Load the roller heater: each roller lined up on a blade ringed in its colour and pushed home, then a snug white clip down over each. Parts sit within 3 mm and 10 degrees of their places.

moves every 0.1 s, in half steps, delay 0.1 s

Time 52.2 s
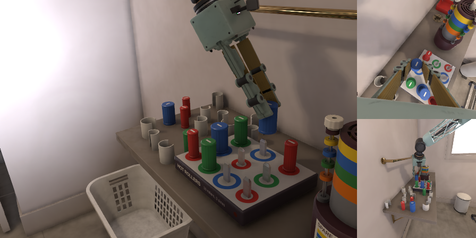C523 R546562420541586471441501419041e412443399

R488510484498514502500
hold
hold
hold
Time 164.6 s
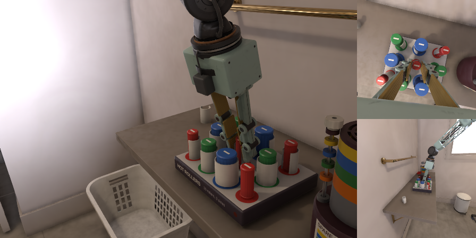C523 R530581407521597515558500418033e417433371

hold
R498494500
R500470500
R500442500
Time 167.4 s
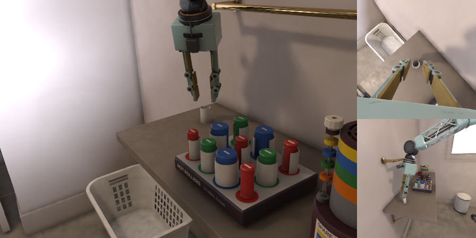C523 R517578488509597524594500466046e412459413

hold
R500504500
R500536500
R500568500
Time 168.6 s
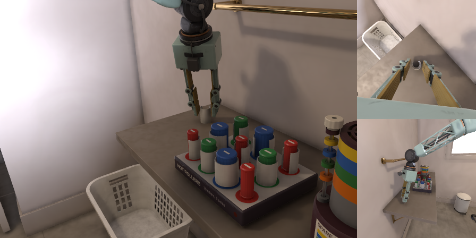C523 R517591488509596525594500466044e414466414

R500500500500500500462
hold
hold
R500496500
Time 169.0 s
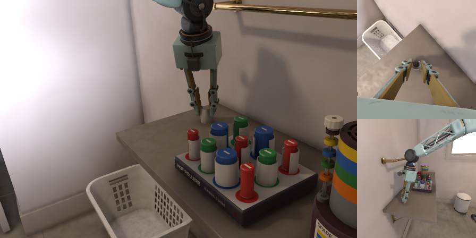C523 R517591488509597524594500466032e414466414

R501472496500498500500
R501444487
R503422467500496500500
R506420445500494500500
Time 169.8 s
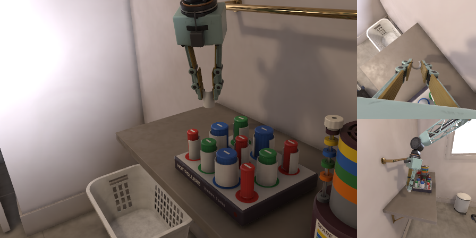C523 R519570470508596526596499472032e412447403

R514472397498492502500
R514476395498492502500
R513480393498494500500
R513482393498494500500
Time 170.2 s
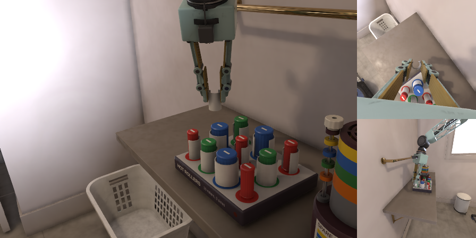C523 R521564448507596526597500477032e413437390

R514488395496494501500
R514488395497492503500
R513488393498492502500
R515490392498494502500
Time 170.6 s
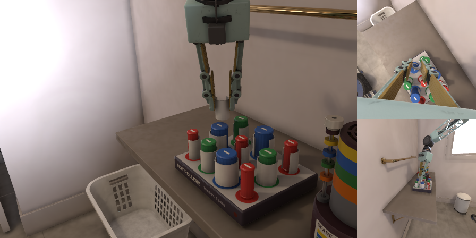C523 R523560425505596526598500482032e414431377

R513492393498494500500
R514492395498494500500
R513494393498494500500
R515498392498494500500
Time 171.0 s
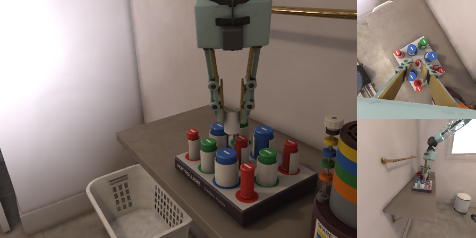C523 R526559403504596527599500486032e416429364

R513504401498494500500
R511506410498494500500
R509514430498496500500
R508518451498496500500
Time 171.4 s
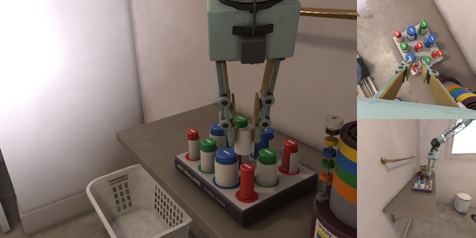C523 R527559382503596527600500490032e418429352

R504514479
R501504494
hold
hold
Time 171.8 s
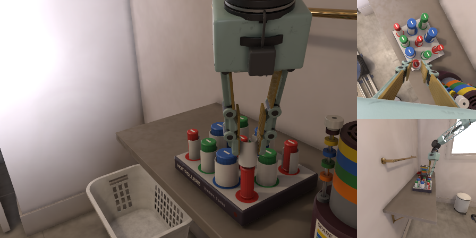C523 R528562378502596526600500492032e419431348

hold
hold
R500508500
R500514500
R500522500
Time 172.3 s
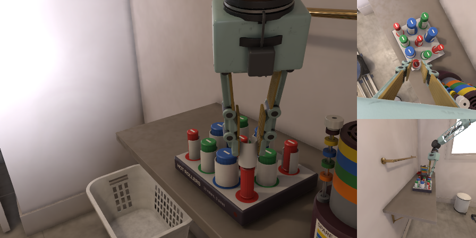C523 R528563378502597526600500492032e419431348

R500528500
R500538500
R498550500
R498564500
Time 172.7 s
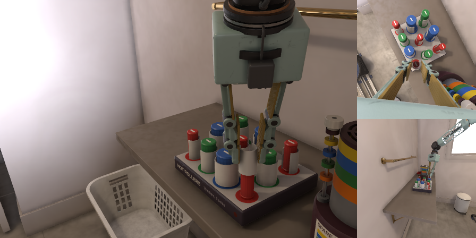C523 R528567378502596526600500492032e420433348

R498568500
R498566500
R498562500
R498550500
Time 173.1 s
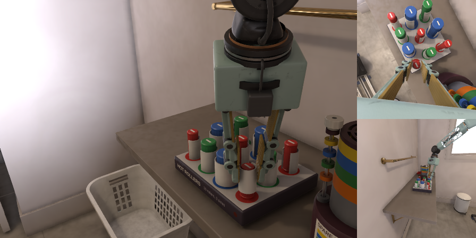C523 R528578378502596526600500492032e423438348

R498538500
R498526500
hold
hold
R498512502
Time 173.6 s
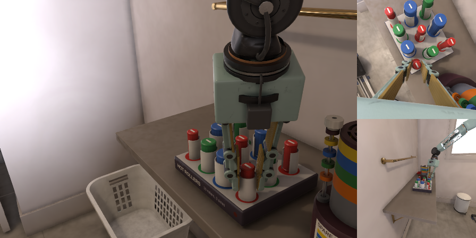C523 R528581378503596526600500492032e424441348

R498504502498500500510
R500502502
hold
R500500500
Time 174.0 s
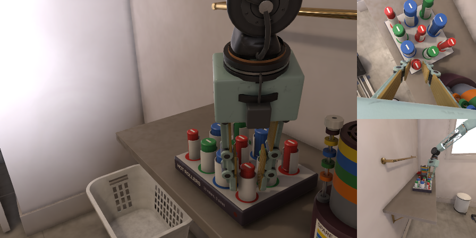C523 R528581378502597526600500492042e424441349

R498494500
R500472500
R500444500500502500500
R498414498496512501500
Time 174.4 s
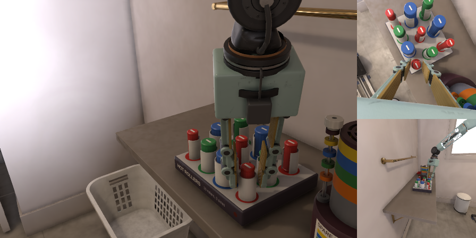C523 R528578378503597526600500492042e423440349

R493402497492522502500
R478400494490528502500
R463408488489532505500
R445424481489532505500
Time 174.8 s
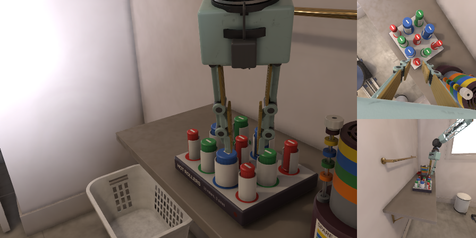C523 R525558377506598520597499475042e416426350

R436444479489528505540
R440462480491522506540
R458474487493516506540
R480490492495508505540
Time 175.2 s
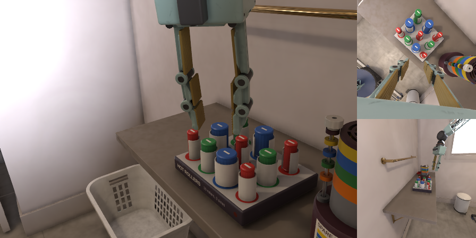C523 R513547374508599513590499457064e404408351

R491496498497502505539
hold
hold
hold
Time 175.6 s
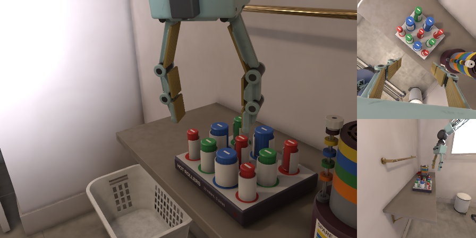C523 R511546373506599512589500455110e402406352

R500502500500500500500
hold
hold
hold
hold
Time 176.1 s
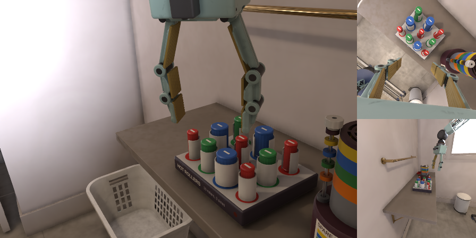C523 R511546373506599512589500455110e402406352

R500502500
hold
hold
hold
hold
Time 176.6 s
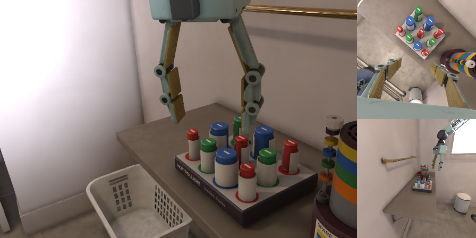C523 R511546373506599512589500455110e403406352

hold
hold
hold
hold
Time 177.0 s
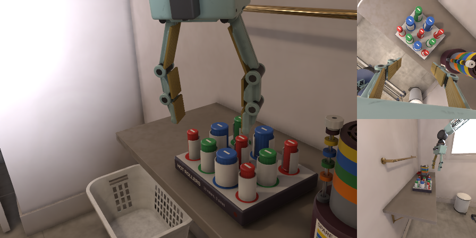C523 R511546373506599512589500455110e403406352

hold
hold
hold
hold
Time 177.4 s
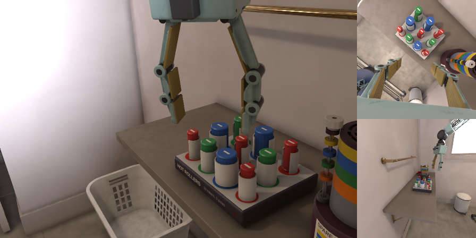C523 R511546373506599512589500455110e403406352

done
